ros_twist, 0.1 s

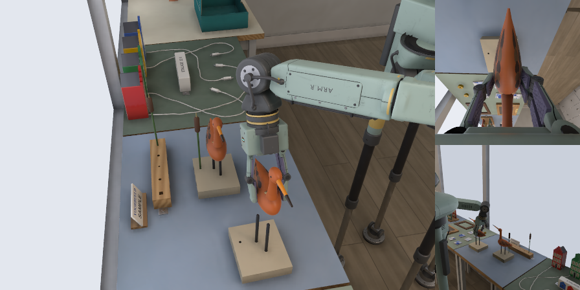R 663 -25 921, 14 33 -93, -91 41 1, 48. Camera 1057 380 1522, -43 -63 -65, -81 58 -3

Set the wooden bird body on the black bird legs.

twist: {linear: {x: 0.085, y: 0.075, z: -0.005}, angular: {x: 0.02, y: 0.02, z: 0.03}}
gripper: {position: 0.039}
